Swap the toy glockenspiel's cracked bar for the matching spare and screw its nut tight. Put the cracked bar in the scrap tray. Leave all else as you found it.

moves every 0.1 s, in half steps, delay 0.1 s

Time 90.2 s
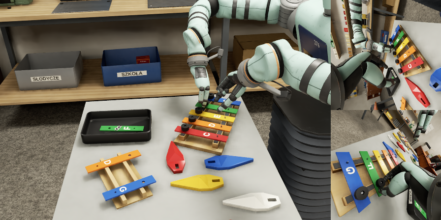C531 R526639486500600501491501400007t509523604i514549604m506537561e539587579 L531612440443582498504500400023t512485604i513436605m506463562e608582367

R506496499500604500500m500500497
R505498497500608500500
R504498498499612503500m500500497
R502496499499614503500t504505499i500498500
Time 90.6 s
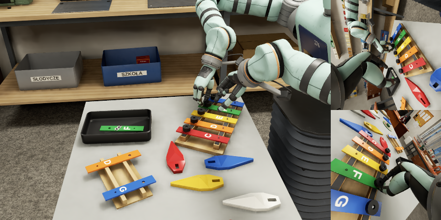C531 R526639486502600501430502429003t509527603i514547603m506537558e539577575 L531612440443582498504500400023t512485604i513436605m506463562e608582367

R501496497499612503500m500500497
R501496497501572502500
Rt504504500i500498500m500500498
R503498501501504502500m500501498
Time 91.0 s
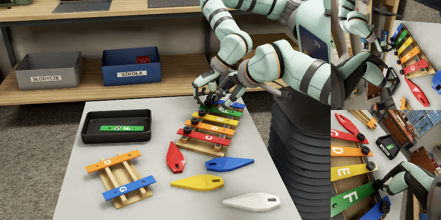C531 R526638486501600500400501495000t510531602i514545603m506537554e538569557 L531612439443582498504500400023t512485604i513436605m506463562e607582367

Rt503502500
Rt503496502i499507502m500500501
Rt503495502i499507502m500499507
Rt503494503
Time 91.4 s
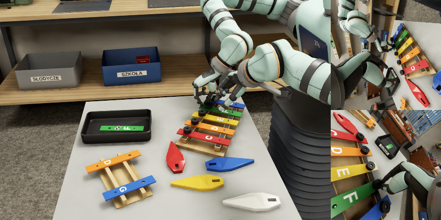C531 R526639486501600500400501495000t510532603i514547604m506537554e539568556 L531612439443582498504500400023t512485604i513436605m506463562e607582367

R503498501t504494502
hold
Rt506495501m499500502
hold
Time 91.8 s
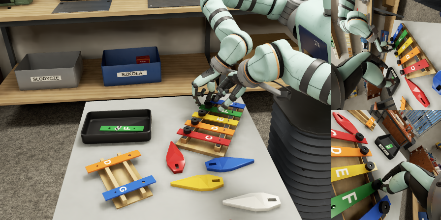C531 R526638486501600500400501495002t510529604i513551605m506537560e539568557 L531612439443582498504500400023t512485604i513436605m506463562e608582367

Rt506496501m500500502
hold
R504494500t506492501i499504500m500500501 L503498501
R504480500t507485500i500509500 L501502502500506500500
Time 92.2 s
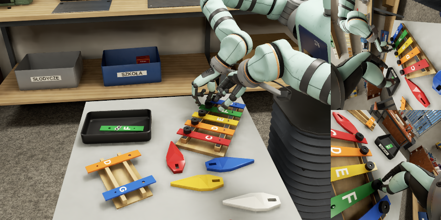C531 R526638486501600500400501495004t511527605i513551605m505537562e539568557 L531612439443582498504500400023t512485604i513436605m506463562e608582367

R503466501500496500500t506492500i500503500 L501508502500512500500
R503462501500482500500t504491499i500506500 L501516502499518498500
R503466503500466500500t500497499 L498522505499524498500
R503482503498442501500t496496500i500509500 L497526508498532496500
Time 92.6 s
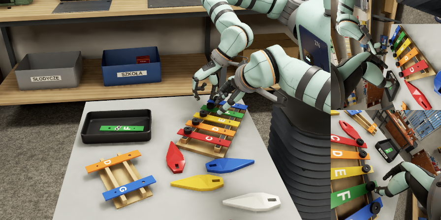C531 R526632486501600500401501486020t518515605i513558605m505537562e539565559 L531615440444583504493500400023t512485604i513436605m506463562e606585367

R503494503498424501500t495501500i499504500 L494532507498536496500
R503498503500416500500t497500500i500504500 L493534508498534496500
R504496500500414500500t498501500i500501500 L494532507499532498500
R506496499498414501500 L494532507497526499500
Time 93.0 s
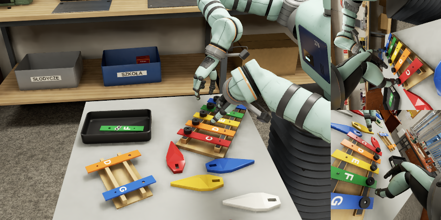C531 R527631486501600501425501434024t513514604i513564605m505537562e539574573 L529623442449584518468500405023t512485604i513436605m506463562e600596369

R506498499498414501500t500502500i500499500 L493530508497518499500
R503498501497414499500t500501500 L488526508499510498500
R503498501497414499500 L488524508
R503498501498414501500 L490518507
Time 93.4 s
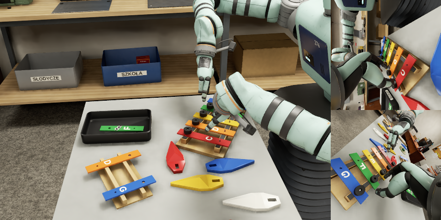C531 R527631486500600500480500402022t513515604i513564605m505537562e540581581 L527630443452585524456500410023t512485604i513436605m506463562e594603372

R503498501500414500500 L494510505
R503496501500414500500 L499502503
R504498500500414500500
R505498502500418500500
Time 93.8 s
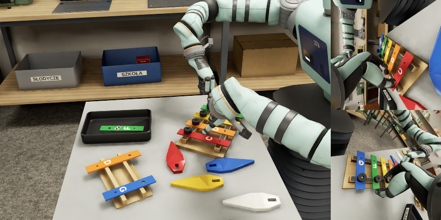C531 R527631486500600500544500410022t513515604i513564605m505537562e538590576 L525633444452585523457500410023t512485604i513436605m506463562e593605373

R503498503500426500500
R503496501498444501500
R503496501501464502500
R503496503501482502500
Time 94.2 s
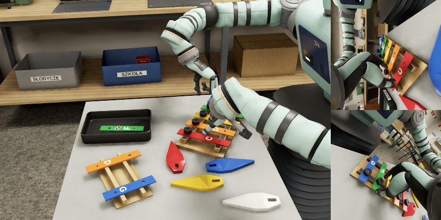C531 R528631485501600499581499442022t513515604i513564605m505537562e536592564 L525633444452585523457500410023t512485604i513436605m506463562e593605373

hold
hold
hold
hold
L495516503500504500500
